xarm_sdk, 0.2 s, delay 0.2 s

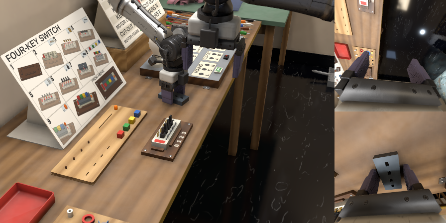R 84 -260 815, 0 0 -100, -97 24 0, 60. L 477 -39 1141, 0 0 -100, 0 100 0, 94. Base. Camera 1263 150 1528, -80 -29 -53, -35 94 0
right.set_servo_cartesian([84.1, -259.6, 815.0, -180.0, -0.1, -104.0])
right.set_gripper_position(544)
left.set_servo_cartesian([476.8, -39.1, 1141.2, 180.0, 0.0, -180.0])
left.set_gripper_position(850)
base.move(0.0, 0.0, 0.0)

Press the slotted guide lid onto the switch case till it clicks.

right.set_servo_cartesian([84.2, -260.0, 814.0, -180.0, -0.2, -104.0])
right.set_gripper_position(183)
left.set_servo_cartesian([476.8, -39.2, 1141.2, 180.0, 0.0, -180.0])
base.move(-0.1, 0.0, 0.0)
